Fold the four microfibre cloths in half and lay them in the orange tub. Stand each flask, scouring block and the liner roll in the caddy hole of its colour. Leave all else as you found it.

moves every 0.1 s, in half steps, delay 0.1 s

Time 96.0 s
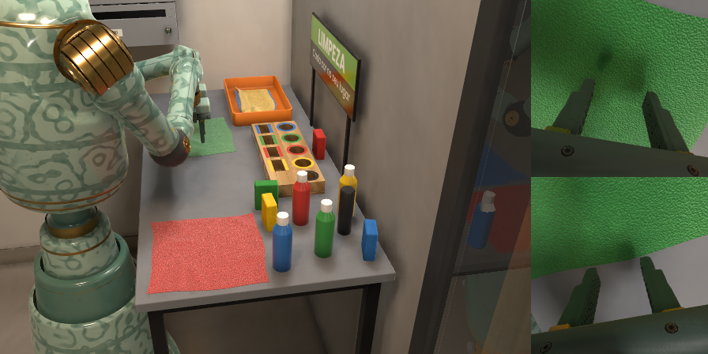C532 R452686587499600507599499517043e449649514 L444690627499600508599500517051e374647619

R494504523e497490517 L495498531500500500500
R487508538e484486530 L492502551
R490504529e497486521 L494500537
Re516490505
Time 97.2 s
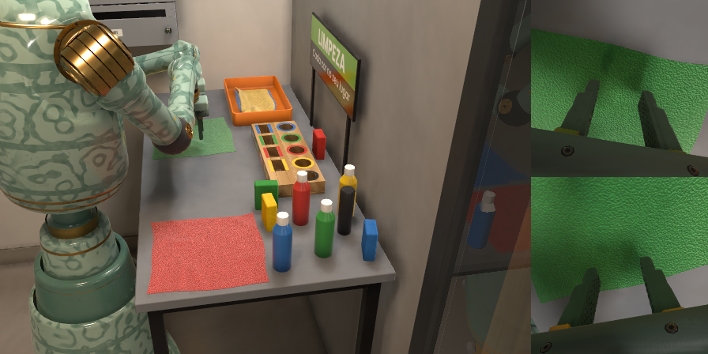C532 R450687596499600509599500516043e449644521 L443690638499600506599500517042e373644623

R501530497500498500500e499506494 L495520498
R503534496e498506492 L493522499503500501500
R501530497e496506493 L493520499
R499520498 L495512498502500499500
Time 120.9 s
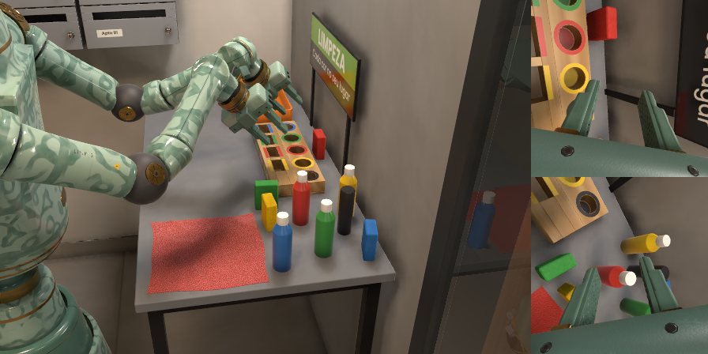C532 R512645516563575520578438487042e449627443 L522645561562572532578439487042e421633541

Le496490533
L498496501e496482551
Le496478555
Le496472555
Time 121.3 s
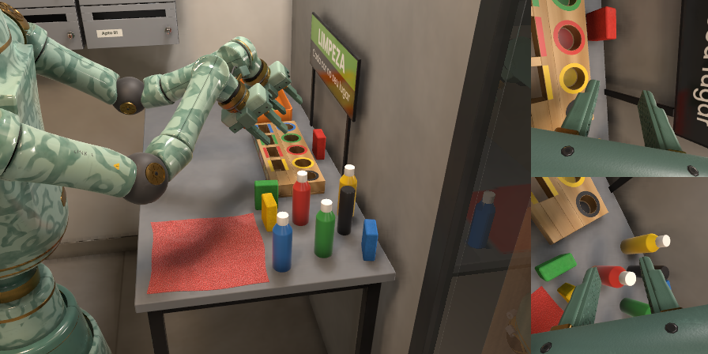C532 R512645516563575520578438487042e449626443 L522645560562572533578439487042e421631548

L500498500e498466555
Le499462552
Le501460547
L500496500e501456542
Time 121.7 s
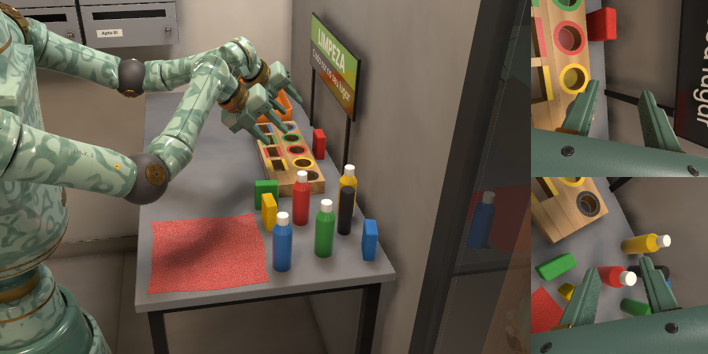C532 R512645516563575520578438487042e449627443 L522645560562572533578439487042e420624559

Le503452537
Le504450534
Le504448530
R499498498 L496498497e504454522
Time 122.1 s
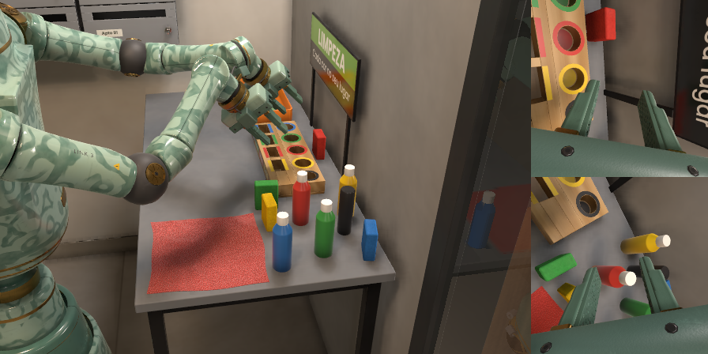C532 R512645516563575520578438487042e449627443 L522645560562572533578439487042e421614568

R493500490499498503500 L491498491499498503500e504472512
R486502480498496505500 L484500481498496505500
R480502470497494508500e499518476 L475500468495496507500
R475502459496492511500e493524472 L465502457494494510500
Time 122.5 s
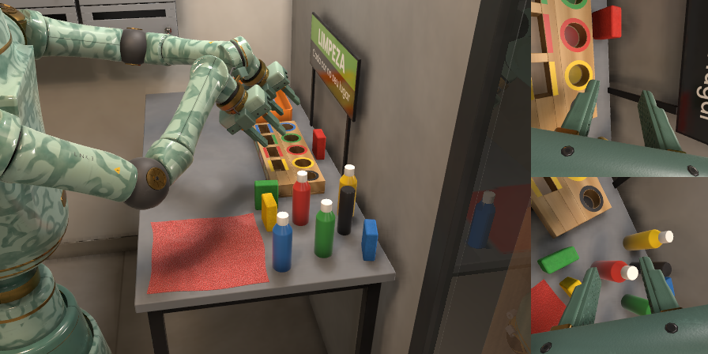C532 R510645513561577520579440489042e450628441 L519645558559574533580441489042e421608571

R469504451495490513500e489530470 L457504450495490513500
R466504445495490516500e488532470 L454504443494490514500
R467506443495490516500e488530470 L453504441492490515500
R465504444495490516500e491526469 L453502441492490515500
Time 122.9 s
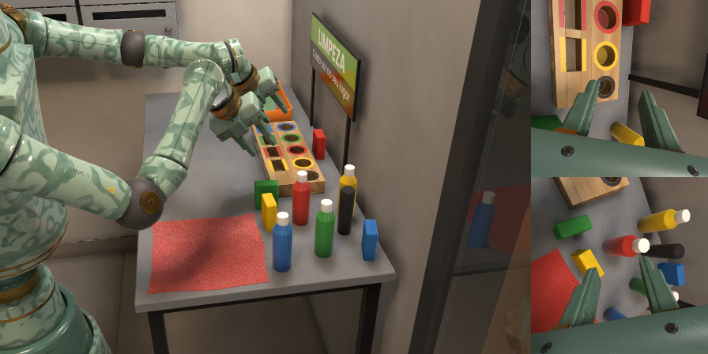C532 R503646502551583522586448497042e448634435 L510646546550580533585448497042e422609569

R465504444494490514500e502516459 L451502442492490515500
R465504444494488514500e512506447 L452502439492490515500
R465504444495488516500e516500443 L452502439495490516500
R465506444495490516500e516498443 L453502441495490516500e519484479
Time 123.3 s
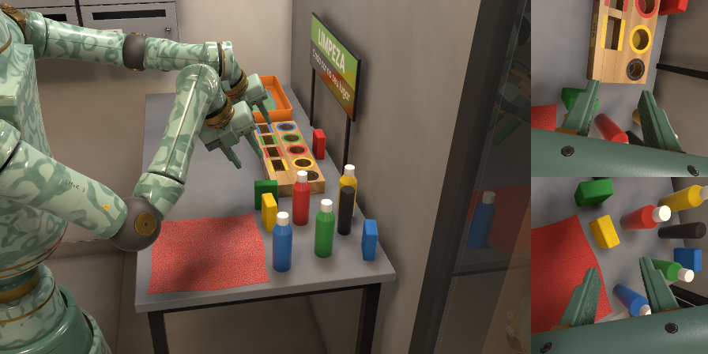C532 R495646490540589523590458507042e448638425 L499647534538587531590458507042e425609565

R468506449495490516500 L458502447494490514500e517480485
R472502458495490513500 L464500455495490512500
R479502468496494509500 L472500467496494509500
R487502478496496506500 L480500478496496506500
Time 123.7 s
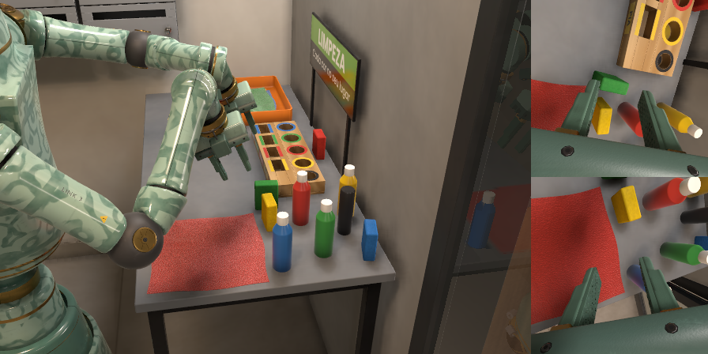C532 R489647480530593523593466515042e451638414 L491647524528591530593466514042e428606561

R493500490 L490500489
hold
hold
hold
R496508496499500503500 L493508495498500501500
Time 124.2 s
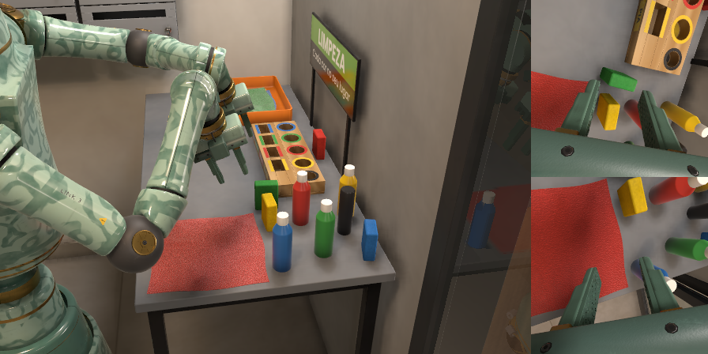C532 R488647477527594522594469517042e451637411 L489647521525592529594469516042e429605560

R493518490 L488518488497500504500
R489530483498500505500 L483530484495500507500
R485540479496500509500 L478540478493502508500
R483550475495502512500 L471548474492502511500
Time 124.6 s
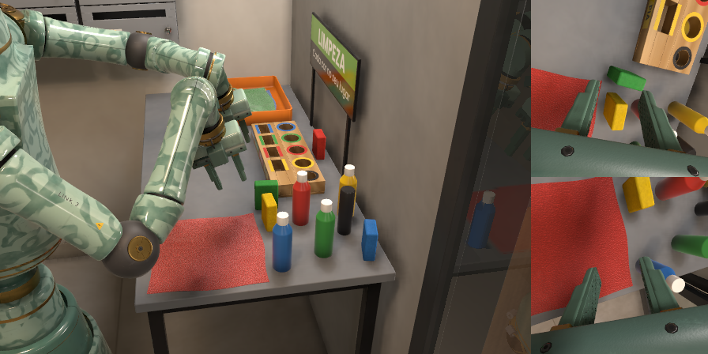C532 R486651475525595521594472517042e449640410 L487651519523594527595472517042e429607559

R481556471495502512500e465530488 L468554471492502511500
R480556470495500512500 L467558470492500511500
R479558470495500512500 L466558468490500512500
R479558472493502513500 L466556468490502512500
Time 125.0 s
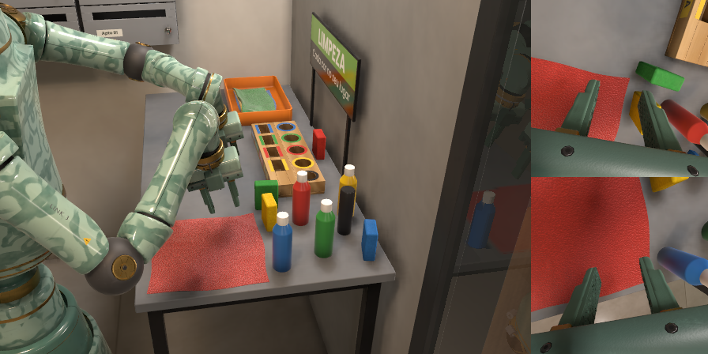C532 R482663469516597517597481518042e442646406 L480663512515597521597481518042e427614557

R479558472493502513500 L467556470492502511500
R479556470495500512500e462524495 L468558471493502513500
R479556470495500512500 L467556470491502513500
R482550473495500512500 L471550472492500511500e483536484
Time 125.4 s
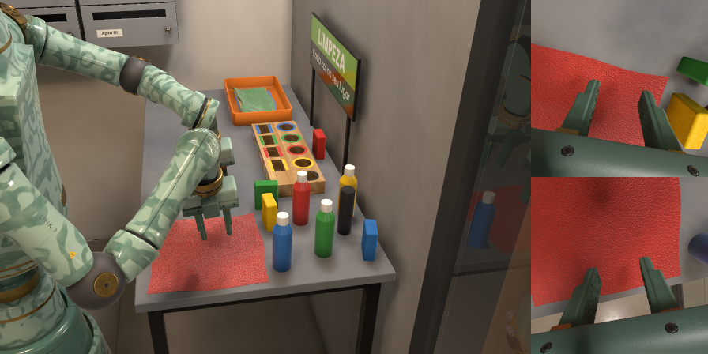C532 R478676463507599513598491518042e434651404 L473676506506599515598491517042e425622554

R485544479496500509500 L475542477493500508500
R488534484496502506500 L480532483494500505500
R490520489498502505500 L488522488496500504500
R495510494497500504500 L492510493
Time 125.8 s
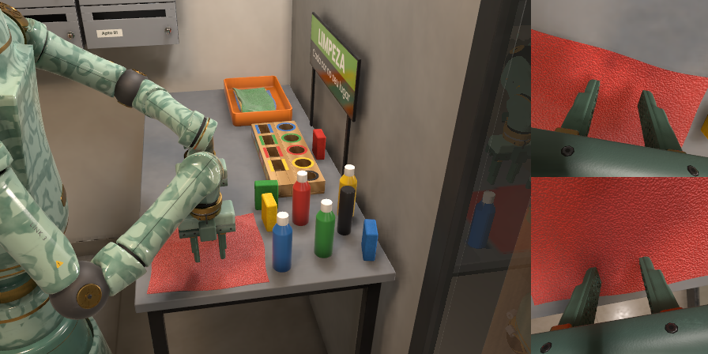C532 R475686458500600510599499517042e429654403 L467686500500600509598499517042e422628551

hold
hold
hold
hold
R498514496e482510509 L501514497
